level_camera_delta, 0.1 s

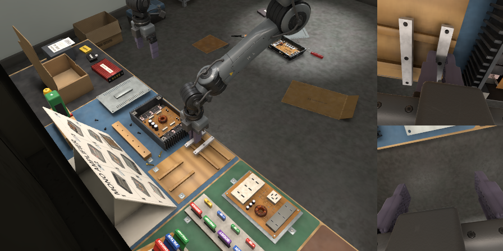R -217 696 1048, 0 100 0, -66 0 75, 94. L -30 842 685, 0 100 0, -68 0 74, 13. Base. Camera 868, -5 75 66, 100 7 0

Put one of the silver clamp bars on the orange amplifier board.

L500489500500500500496
